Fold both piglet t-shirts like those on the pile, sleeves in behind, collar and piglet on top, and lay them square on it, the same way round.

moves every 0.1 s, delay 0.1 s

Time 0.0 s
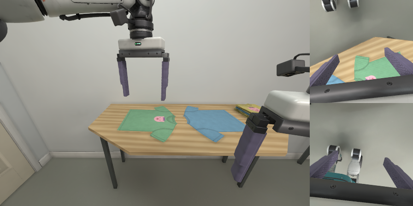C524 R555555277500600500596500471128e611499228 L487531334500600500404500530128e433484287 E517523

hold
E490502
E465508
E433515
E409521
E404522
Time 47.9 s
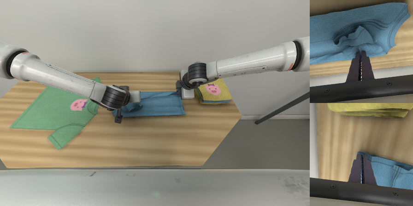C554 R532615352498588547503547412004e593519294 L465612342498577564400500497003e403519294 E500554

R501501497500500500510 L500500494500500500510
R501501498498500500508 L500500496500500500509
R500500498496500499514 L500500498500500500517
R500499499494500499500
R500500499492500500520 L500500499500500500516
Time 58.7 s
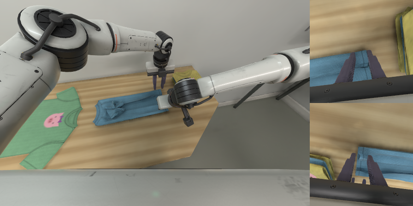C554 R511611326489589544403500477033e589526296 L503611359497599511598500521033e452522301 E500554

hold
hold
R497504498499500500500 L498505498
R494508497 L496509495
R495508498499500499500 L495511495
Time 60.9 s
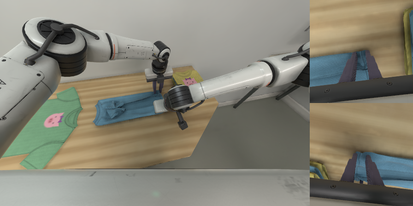C554 R508617325490590543403500477023e585530299 L501618357498599512598499522023e449525302 E500554

R498501500 L496503499
R498501500500500500496 L497503499499500500496
R497501500 L497503499
R497501499499501500497 L497503499500500500497
L497503499
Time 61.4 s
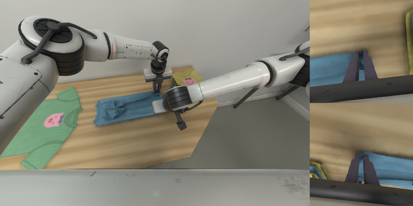C554 R507617324490590543403500477012e584531299 L499618357498599512597499522012e447525302 E500554

R498501500500500500500 L497503499
hold
hold
R500501500500500500495 L498503500499500501495
hold
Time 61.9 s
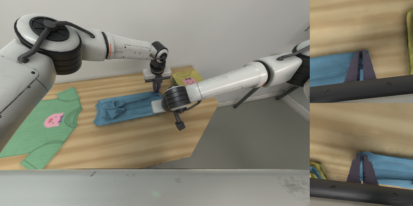C554 R506617324490590543402500478008e583531299 L499618357498599513597499522008e446524302 E500554

hold
hold
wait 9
R498496499e496492501 L497496499
R495490499e497491501 L495489499
R493485499e495491501 L493484499
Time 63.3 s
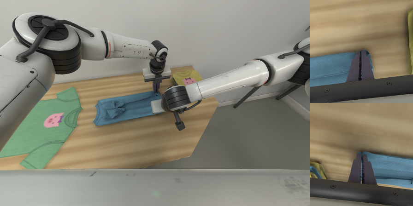C554 R506617324490590543402500478004e582529299 L498617356497599512597500522003e446524302 E500554

R492484498 L492483498499500500500
R490483497 L490482498
R488483497 L488483498498500500500
R486481497499500500500 L487480498
R484480496 L485479496
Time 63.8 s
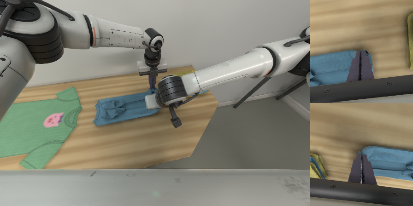C554 R501607322490590543402500478004e579524300 L493607356497599511597500522003e440517302 E500554

R482479495 L481478496499500500500
R479478495 L479479496
R478479495499500499500 L478480496499500499500
R478481495 L477481495
R478484495499500500500e479490501 L478483495499500500500
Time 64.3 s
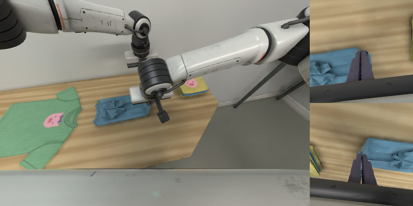C554 R489595320491591541402500478004e569519301 L481595353498600509597499522003e429509299 E500554

R479486495e480490500 L479486495
R479487495 L478488495499500500500
R478489494 L477489494498500500500
R477490495499500500500 L478490495
R479491495 L480492495
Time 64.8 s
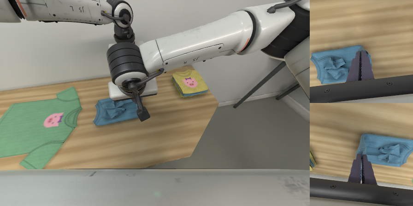C554 R477587316491591540403500478004e558514302 L469587350499600507597500522003e417504295 E500554

R487495497 L487495497
hold
hold
hold
hold
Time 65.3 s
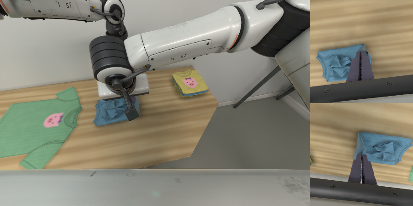C554 R472586316491591540403500478004e552514301 L465586349498600507597500522003e413503293 E500554

hold
hold
R491502498499500500500 L491502498499500500500
R483504495498500499500 L482504496498500499500
R480505494498500499500 L479506496498500499500
R481506495498500500500 L481507496497500500500
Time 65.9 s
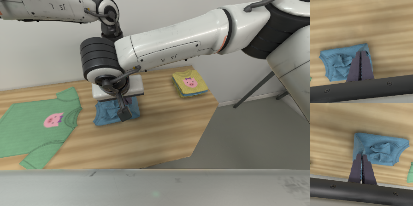C554 R468587314492592538403500478004e548514301 L460587348499600505597499523003e410503292 E500554

R483508496498500500500 L484508496
R484509496498500500500 L484509496498500500500e490501496
R484510496 L484510496
R485512496499500500500 L485511496499500499500
R486514496 L486514496498500500500
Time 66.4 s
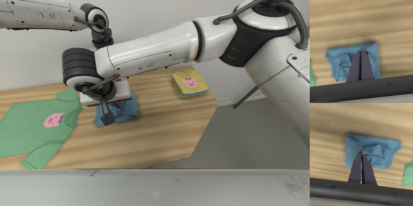C554 R459592312492593535402500478004e538518300 L451592346500600502597500522003e403505291 E500554

R488513497499500500500 L488514497
R493508498499500500500 L493508498
L498502499
R500500500 L500500500500500500500
hold
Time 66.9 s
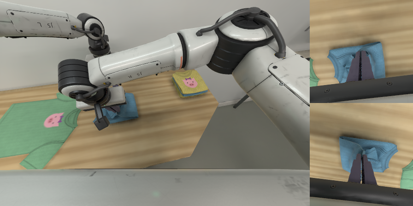C554 R454596311492594533403500478004e533521299 L446597345500600500597500522003e400508290 E500554

hold
hold
R501500500 L502499501 B500500501
R502500501 B500500503
R502500501 L502500501 B500500506
R502500501500501500500 L503500501500501500500 B500500508
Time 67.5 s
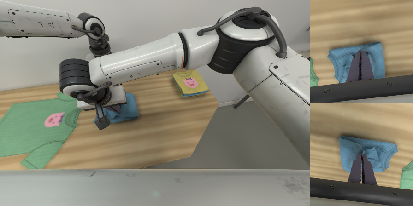C554 R455596311492594533403500478004e533521299 L447596345500600500597500522003e400508290 E500554

R504500502500502500500 L505500502 B500500509
R506500502 L507500503500502500500 B500500511
R507500503500502500500 L509500504500502500500 B500500514
R507500503500502499500 L510500504500502500500 B500500516
R509500503500503499500 L512500504500503499500 B500500517
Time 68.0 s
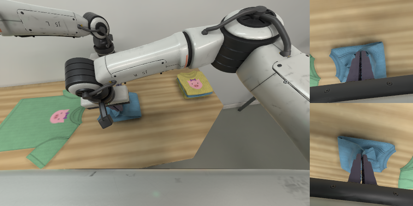C554 R458596312493594534402500481004e536521299 L451596346500600500598500520003e403508292 E500554

R511500504500503500500 L514500504500503499500 B500500518
R512500505500503500500 L516500505500503500500 B500500520
R513500504500504500500 L518500505501504500500 B500500521
R513500504500504500500 L519500505501504500500 B500500522
R514500505500504500500 L519500505500504500500 B500500522
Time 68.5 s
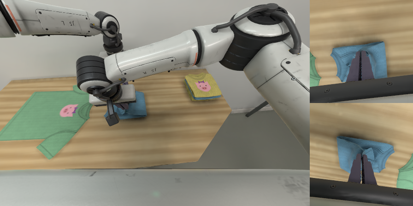C554 R464596314495594534401500487004e541521300 L459596349500600500599500513003e410509295 E500554

R516500505500504500500 L520500505500504500500 B500500523
R516500504499505500500 L522500505500505500500 B500500523
R516500504499505499500 L522500505500505500500 B500500523
R516500504500505499500 L522501504500505500500 B500500523
R517500504500505500500 L522500504500504500500 B500500523
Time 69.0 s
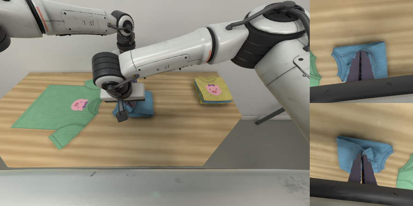C554 R472597317498594534400500495004e546520302 L470596351500600500600500505003e419512299 E500554

R517500503500504500500 L522499504501504500500 B500500523
R517500503500504500500 L522500503501505500500 B500500522
R516500503500505500500 L521501503500505500500 B500500520
R516500502500505499500 L521500503500504500500 B500500519
R516500502500504499500 L521500502500504500500 B500500518
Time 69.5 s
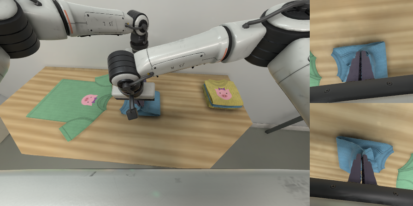C554 R482597319501594534400500505004e555520302 L483597353500600500600500496003e431514301 E500554

R514500502500503500500 L519500501500504500500 B500500517
R513500502500504500500 L517500501500504500500 B500500515
R512500501500504500500 L516500501500503499500 B500500513
R511500500500503500500 L515500500500503499500 B500500511
R510500500500502500500 L514500500500503500500 B500500509
